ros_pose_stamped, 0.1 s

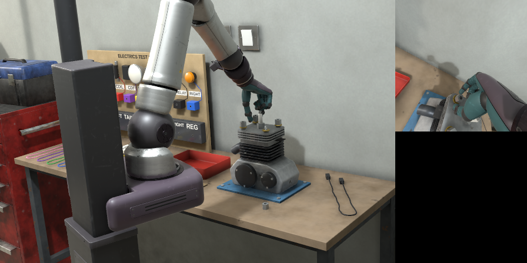R 533 204 1019, -1 0 -100, 99 13 -1, 15, tips 15 26 124, 15 68 125, 6 43 74, -10 40 66, -21 39 60. Base. Camera -523 -1169 1451, 50 82 -26, 84 -54 -7
pose: {position: {x: 0.5326, y: 0.2043, z: 1.0192}, orientation: {x: -0.659, y: -0.753, z: 0.004, w: 0.006}}
gripper: {position: 0.0151}
thumb: {thumb_x: 0.0155, thumb_y: 0.0256, thumb_z: 0.1240}
index: {index_x: 0.0148, index_y: 0.0683, index_z: 0.1252}
middle: {middle_x: 0.0063, middle_y: 0.0431, middle_z: 0.0741}
ring: {ring_x: -0.0097, ring_y: 0.0402, ring_z: 0.0656}
little: {little_x: -0.0210, little_y: 0.0387, little_z: 0.0597}
base: {forward: 0.0000, left: 0.0000, turn_left: 0.000}

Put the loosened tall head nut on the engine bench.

pose: {position: {x: 0.5340, y: 0.2038, z: 1.0214}, orientation: {x: -0.838, y: -0.546, z: 0.003, w: 0.002}}
gripper: {position: 0.0152}
thumb: {thumb_x: 0.0156, thumb_y: 0.0257, thumb_z: 0.1240}
index: {index_x: 0.0146, index_y: 0.0678, index_z: 0.1252}
middle: {middle_x: 0.0062, middle_y: 0.0435, middle_z: 0.0741}
ring: {ring_x: -0.0097, ring_y: 0.0401, ring_z: 0.0656}
little: {little_x: -0.0207, little_y: 0.0387, little_z: 0.0597}
base: {forward: -0.0001, left: 0.0001, turn_left: 0.000}
